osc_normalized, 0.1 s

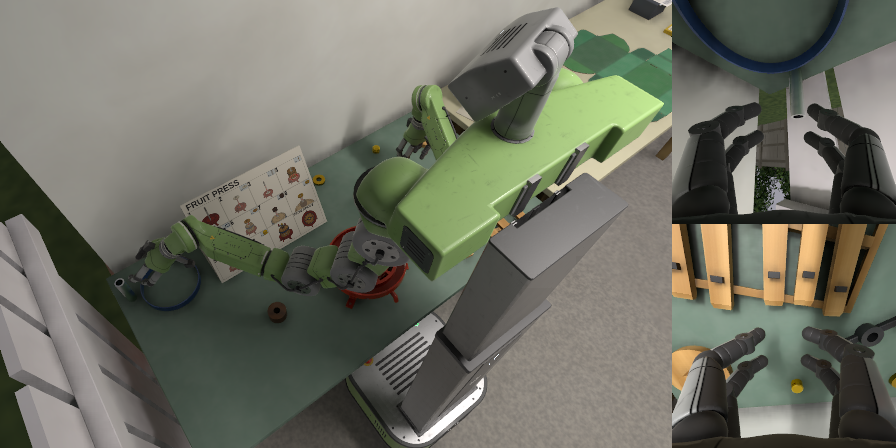R 485 -289 53, 2 3 -100, 2 100 3, 40, tips 18 -28 147, 18 28 146, -18 28 146, -18 -28 146. L 577 640 94, 40 59 -70, -80 60 5, 51, tips 19 33 147, 18 -33 146, -18 -32 146, -18 33 146. Base. Camera -236 551 1220, 46 -33 -83, -58 -81 0

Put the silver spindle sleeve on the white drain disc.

[0.000, 0.000, 0.000, 0.000, 0.000, 0.000, 0.36, 0.000, 0.000, 0.000, 0.000, 0.000, 0.000, 0.000, 0.000, 0.000, 0.000, 0.000, 0.000, 0.000, 0.000, 0.000, 0.000, 0.000, 0.000, 0.20, 0.000, 0.000, 0.000, 0.000, 0.000, 0.000, 0.000, 0.000, 0.000, 0.000, 0.000, 0.000, 0.035, 0.021, 0.007]
